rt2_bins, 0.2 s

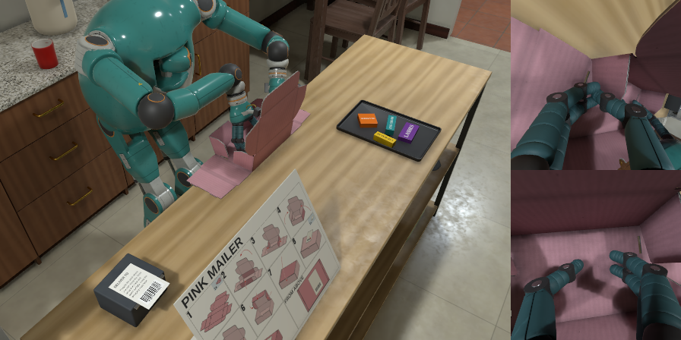R 488 -34 22, 41 -10 -90, -5 -99 9, 38, tips 0 -27 145, 12 28 147, -12 28 147. L 497 97 35, 35 -50 -79, 31 -74 60, 0, tips 0 2 143, 12 -2 145, -12 -2 146. Base. Camera 1178 -984 995, -43 60 -68, 81 58 0

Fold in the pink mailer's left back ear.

0 128 128 128 128 128 128 164 128 128 128 128 128 128 128 128 128 135 111 126 129 129 161 255 128 127 128 128 130 127 128 129 127 128 128 128
